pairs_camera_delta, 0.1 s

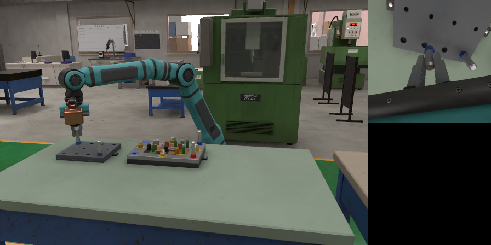R -443 44 1298, 2 97 26, 96 -8 26, 16. Camera 1331, -1 -97 -26

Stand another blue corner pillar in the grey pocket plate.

position x=+56 y=-19 z=+17 grip=-3
